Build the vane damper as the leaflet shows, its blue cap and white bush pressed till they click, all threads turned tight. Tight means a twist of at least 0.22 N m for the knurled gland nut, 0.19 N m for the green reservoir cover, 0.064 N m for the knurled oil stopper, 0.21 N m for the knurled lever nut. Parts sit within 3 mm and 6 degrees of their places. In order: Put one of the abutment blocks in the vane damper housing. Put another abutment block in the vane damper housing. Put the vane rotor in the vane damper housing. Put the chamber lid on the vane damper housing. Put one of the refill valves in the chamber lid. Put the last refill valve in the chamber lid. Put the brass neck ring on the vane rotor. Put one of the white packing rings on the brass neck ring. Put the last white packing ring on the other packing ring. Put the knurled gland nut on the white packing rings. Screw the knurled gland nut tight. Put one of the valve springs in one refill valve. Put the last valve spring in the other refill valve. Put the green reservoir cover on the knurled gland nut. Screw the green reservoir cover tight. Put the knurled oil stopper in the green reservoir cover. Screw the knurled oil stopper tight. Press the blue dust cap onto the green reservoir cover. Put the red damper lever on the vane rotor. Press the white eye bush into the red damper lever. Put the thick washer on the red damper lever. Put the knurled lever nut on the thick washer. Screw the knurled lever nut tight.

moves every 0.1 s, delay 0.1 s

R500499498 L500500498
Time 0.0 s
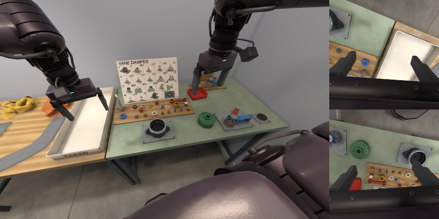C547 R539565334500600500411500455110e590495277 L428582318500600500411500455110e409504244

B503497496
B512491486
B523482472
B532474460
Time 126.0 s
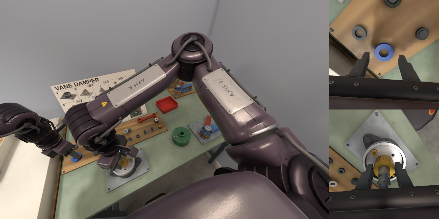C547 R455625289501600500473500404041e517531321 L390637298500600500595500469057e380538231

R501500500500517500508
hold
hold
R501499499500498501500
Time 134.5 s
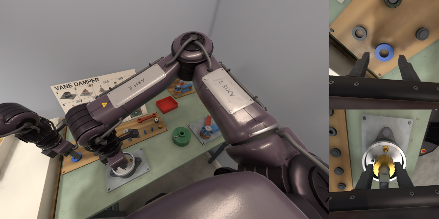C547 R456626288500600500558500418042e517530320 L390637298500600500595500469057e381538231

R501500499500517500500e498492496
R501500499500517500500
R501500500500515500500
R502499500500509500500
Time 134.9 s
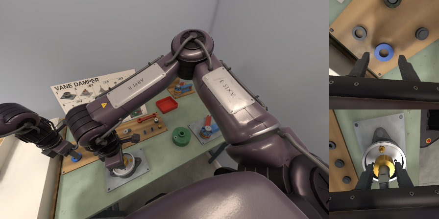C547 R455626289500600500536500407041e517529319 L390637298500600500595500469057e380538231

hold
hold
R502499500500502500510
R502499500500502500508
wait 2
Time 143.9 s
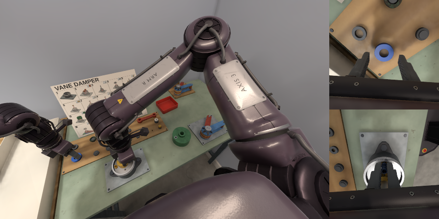C547 R463626292500600500553500415011e524524320 L390637298500600500595500469057e380538231

R502500500500500500510
R502500500500500500508
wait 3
R501499499
R501495499
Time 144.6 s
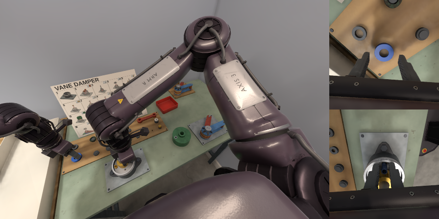C547 R463626292500600500553500415019e524524320 L390637298500600500595500469057e380538231

R501487499
R501475499
R502461499
R502456502500499500500e514477491
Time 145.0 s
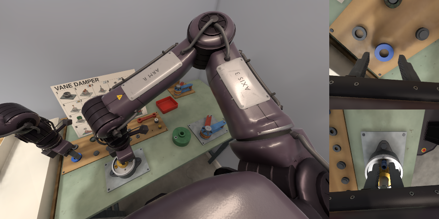C547 R463621292500600500553500415019e526521319 L390637298500600500595500469057e380538231

R503462505500498500500
R503474506500494500506
R502486507500487500500
R502494508500481500500
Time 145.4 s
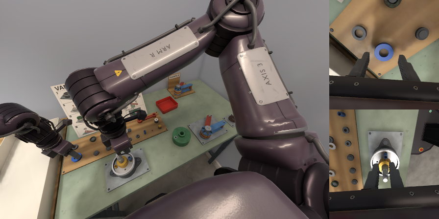C547 R463605294500600500557500418019e532513317 L390637298500600500595500470057e380538231

R503497510500477500500
R504499513500474500500
R506501517500470500500e506494496
R506503520500465501500e506494496
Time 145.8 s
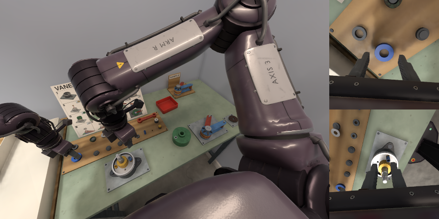C547 R464603299500600500581500442025e534510315 L390637298500600500595500469057e380538231

R505506521500462501500e504496498
R505509520501460500500
R505510518501459500500
R505512517500459500500
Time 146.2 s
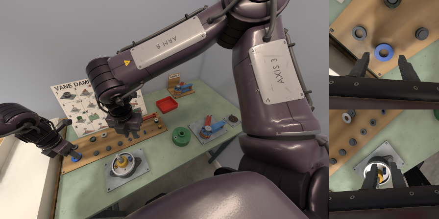C547 R466606308500600500600500495025e536508314 L390637298500600500595500469057e380538231

R505513518500459501500e497498498
R505514518500458501500e496498497
R505515517500458500500e494500498
R505515517500459500500e493503501
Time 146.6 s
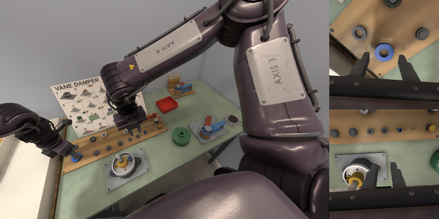C547 R467612316500600500583500555025e536507313 L390637298500600500595500469057e380538231

R505515518500459501500e498512510
R505515518500458501500e501519515
R505515518500458501500e502523517
R505515517501460500500e500521514
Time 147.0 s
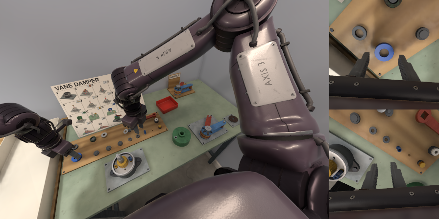C547 R469619325500600499534501594025e535511316 L390637298500600500595500469057e380538231

R505514515501462500500e499518511
R503514512500467500500e498516509
R503514510500473500500e497515508
R503515507500482500500e498516508
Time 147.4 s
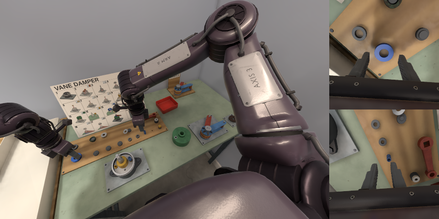C547 R470626332500600500478501597025e536519321 L390637298500600500595500469057e380538230

R502515504e499518509
R502512501e499516507
R502506500
hold
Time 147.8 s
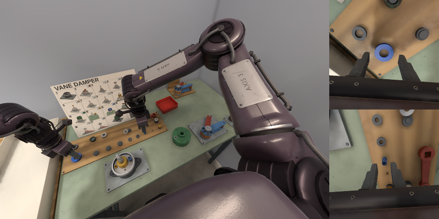C547 R470632334501600499462501593025e536526325 L390637298500600500595500469057e380538230

hold
hold
R501502499500499501500
R500507499
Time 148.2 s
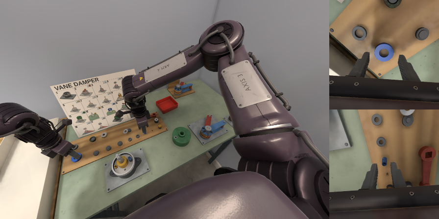C547 R470632334501600500463501593025e536526325 L390637298500600500595500469057e380537230

R501512499
R501515500
R501513500
R502509499
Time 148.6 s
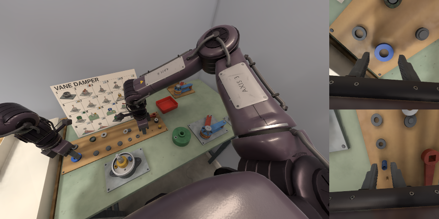C547 R470637334500600499462500592025e535529326 L390637298500600500595500469057e380537230

R502504499
hold
hold
R501499499500500500475
hold
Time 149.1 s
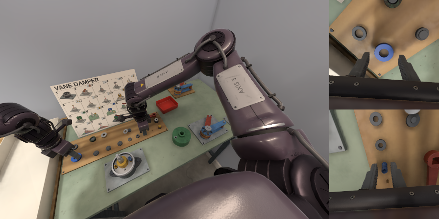C547 R470640334500600499462500592025e534530326 L390637298500600500595500469057e380537230

hold
hold
hold
hold
hold
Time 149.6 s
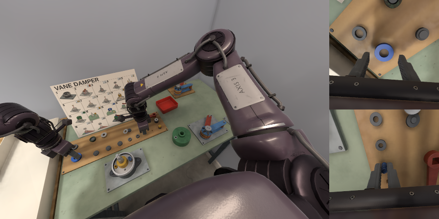C547 R470640334500600499462500592011e534530326 L390637298500600500595500469057e380537230

hold
R501495500
R501488500
R500479497
R498469491
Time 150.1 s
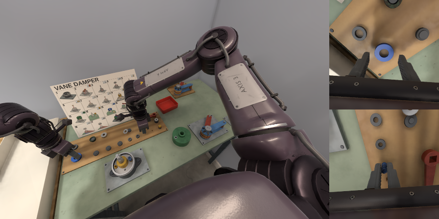C547 R470636334500600500462500592011e535529326 L390637298500600500595500469057e380537230

R493465482
R488467472
R485469465
R483470462500500500500
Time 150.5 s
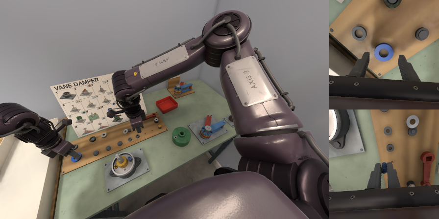C547 R466622324500600500462500592011e535522323 L390637298500600500595500469057e380537230

R483471463
R484471462
R483470462
R483471462e482485484
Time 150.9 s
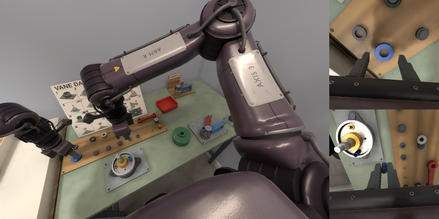C547 R458609308500600500462500592011e530516318 L390637298500600500595500469057e380537230

R483476461
R482482460
R484492464
R489504473
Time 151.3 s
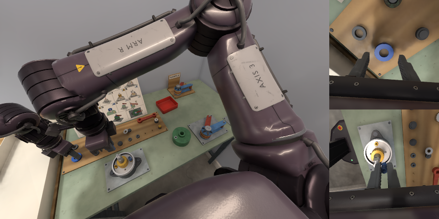C547 R450600291500600500462500592011e522511311 L390637298500600500595500469057e380538231

R494515484
R498520493
R501522498
R502522499
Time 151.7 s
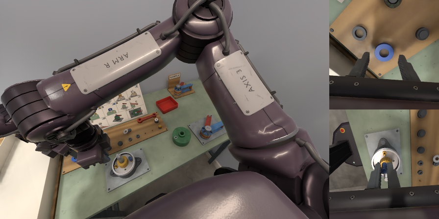C547 R447607285500600500462500592011e515513309 L390637299500600500595500470057e381538231

R501522499
R501522499
R502520499
R502517500
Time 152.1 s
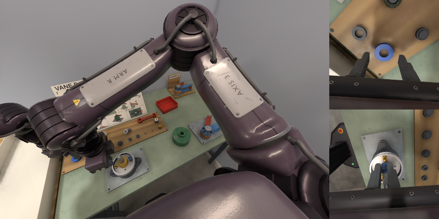C547 R447617284500600500462500592011e512519311 L390637298500600500595500469057e380538231

R502511500
hold
R502500499
hold
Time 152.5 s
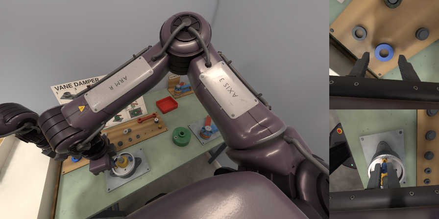C547 R447621284500600500462500592011e511521312 L390637298500600500595500469057e380538231

hold
R501500500500500501500
R501500501499500503500
R502500501499500503500
R502500500
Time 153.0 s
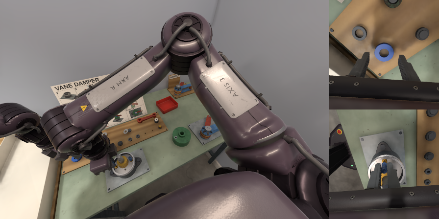C547 R447621285498600499462500592011e512522313 L390637298500600500595500469057e381538231

R502502499
R501504499
R501504499
R502504500
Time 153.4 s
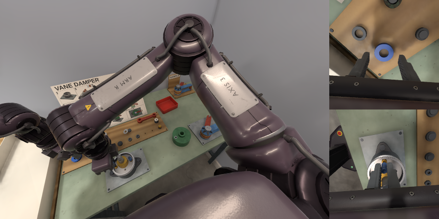C547 R447622285497600499462500592011e512522313 L390637298500600500595500469057e380538231

R502505500
R502505499
R501504499
R501504499
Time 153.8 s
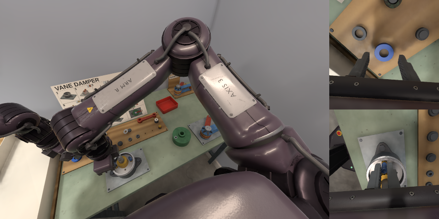C547 R447625285497600499462500592011e512524314 L390637298500600500595500469057e380538231

R501503499
hold
hold
hold
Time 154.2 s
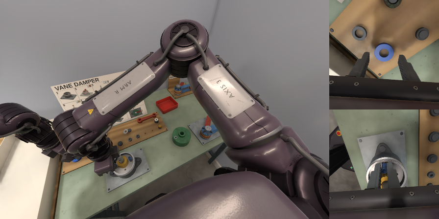C547 R447626285497600499462500592011e511524314 L390637298500600500595500469057e380538231

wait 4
R501499500500500501510
R501499500500500501508
hold
hold
hold
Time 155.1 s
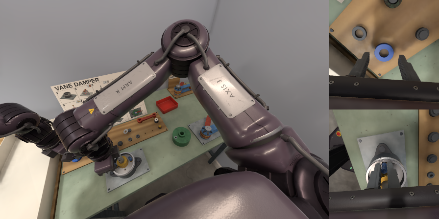C547 R447626285496600499462500592018e512524314 L390637298500600500595500469057e380538231

hold
R502498499
R502492499
R501482500
R501468500
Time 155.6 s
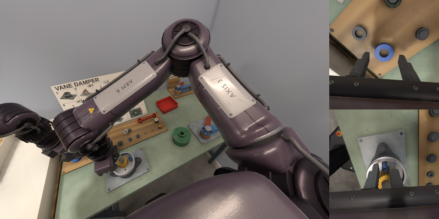C547 R447625285496600499462500592019e512524314 L390637298500600500595500469057e381538231

R502458500
R503459499
R504467500500501499540
R506480502500506499540
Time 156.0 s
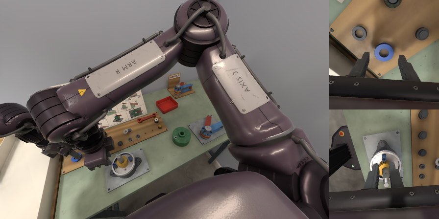C547 R448609285496600499462500592019e517516312 L390637298500600500595500469057e380538231

R508491505500513500540
R515497508500521500540
R522500511500528500540
R529502515500534500540e523498508
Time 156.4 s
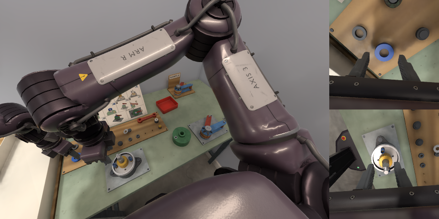C547 R451603287496600499481500598046e522514314 L390637299500600500595500469057e381538231

R532504516500539499540e526496507
R530505515500541499535e523504510
R528507514500541499500e522504508
R528509515500541499500e523500505
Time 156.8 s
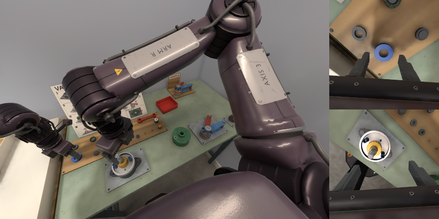C547 R463605294497600501537500593103e533515318 L390637298500600500595500469057e380538231

R529509515500541500500e524504507
R530509515500541500500
R530510515500540500500e524506505
R530510515500540499500e524501501
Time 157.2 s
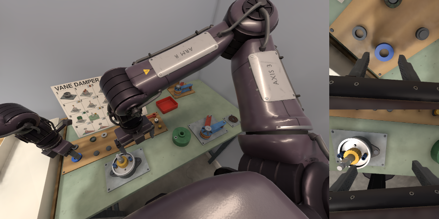C547 R476609301499600502585500553110e544517322 L390637298500600500595500469057e380538231

R529508515500541500500e525506502
R529509514500541500500e527512505
R529510514499541500500e527514504
R529510515499541500500
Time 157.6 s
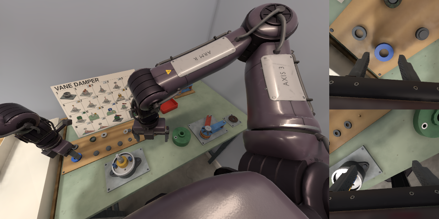C547 R488613308500600502600500493110e556520323 L390637298500600500595500469057e380538231

R529509515500540500500
R529509515500540499500e527509498
R529509515500540499500e525502494
R529509514500541500500e526506493
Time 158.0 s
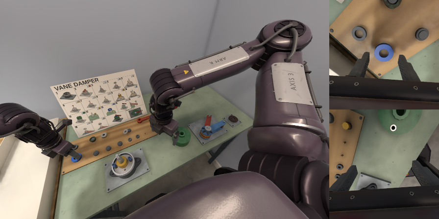C547 R500618315501600500576500435110e569525323 L390637298500600500595500469057e380538230

R528509514500541500500e527513494
R528510515500540500500e526515494
R528510515500540500500e525516493
R525508513501536500500e523513492
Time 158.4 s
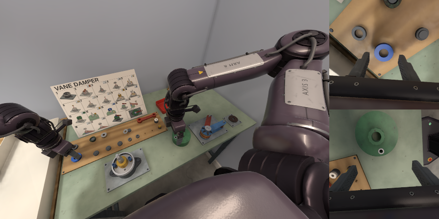C547 R513623322501600499523499403110e582530320 L390637298500600500595500469057e380538231

R522507510501530500500
R516508507500522500500
R510510505500515500500
R504513502500508500500
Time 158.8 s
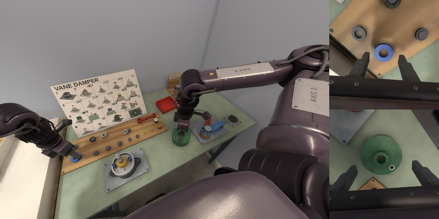C547 R522626328500600499477499403110e591536316 L390637298500600500595500469057e380538231

R501514500
R501509499
hold
hold
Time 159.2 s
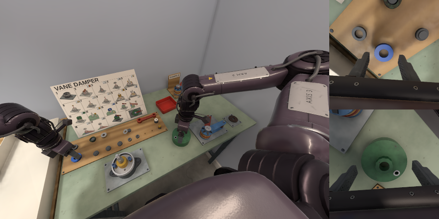C547 R523632329500600499470499405110e592538317 L390637298500600500595500469057e380538231

hold
R500499499
hold
R499499499
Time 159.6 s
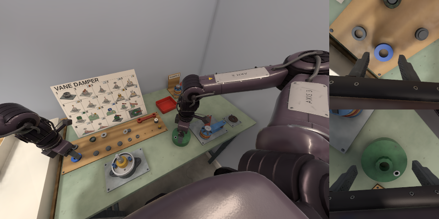C547 R523632329500600499470499405110e592538317 L390637298500600500595500469057e380538231

hold
R499499499
hold
hold
